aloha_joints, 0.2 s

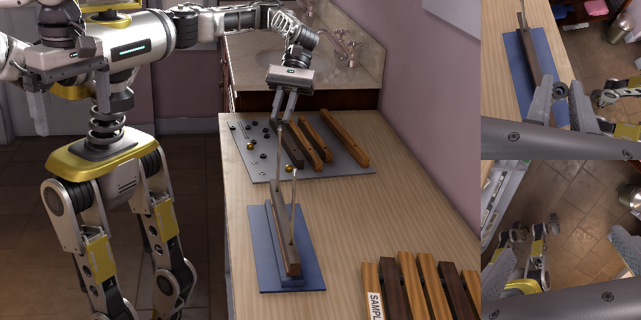R joints -7 124 29 110 -51 95 -147, 336 -322 437, 0 0 -100, 0 -100 0, 110. L joints 87 79 -87 120 -62 54 -43, 393 195 287, 18 -68 -71, -96 -26 1, 19. Torso joints 464. Base. Camera 1054 -799 778, -55 70 -46, 78 62 1
[1.512, 1.382, -1.516, 2.101, -1.078, 0.948, -0.747, 0.17, -0.115, 2.160, 0.506, 1.926, -0.896, 1.659, -2.567, 1.00, 0.464, 0.000, 0.000, 0.000]

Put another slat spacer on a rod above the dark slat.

[1.493, 1.382, -1.525, 2.100, -1.087, 0.929, -0.761, 0.12, -0.115, 2.160, 0.506, 1.926, -0.896, 1.659, -2.567, 1.00, 0.464, 0.000, 0.000, 0.000]
